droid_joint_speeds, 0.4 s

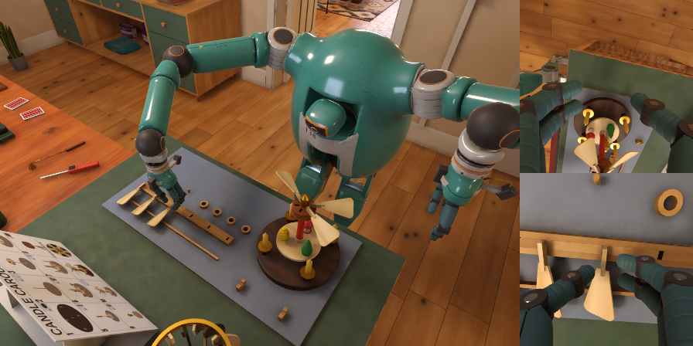R joints 87 62 -84 78 97 -76 -65, 539 -301 60, -5 1 -100, -15 99 2, 22, tips 0 -21 145, 12 18 146, -12 19 147. L joints 92 96 -58 110 -69 102 49, 392 365 306, 0 0 -100, 99 17 0, 50, tips 0 34 145, 12 -33 147, -12 -33 147. Torso joints 467. Base. Camera 946 321 850, -59 -41 -69, -58 81 0

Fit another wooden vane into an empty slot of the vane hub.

[-0.07, -0.04, -0.01, -0.03, -0.04, 0.07, 0.00, 0.82, 0.000, 0.000, 0.000, 0.000, 0.000, 0.000, 0.000, 0.000, 0.000, 0.00, 0.00, 0.00, 0.00, 0.00, 0.00, 0.00, 0.60, 0.000, 0.000, 0.000, 0.000, 0.000, 0.000, 0.000, 0.000, 0.000, 0.000, 0.000, 0.000, 0.000]
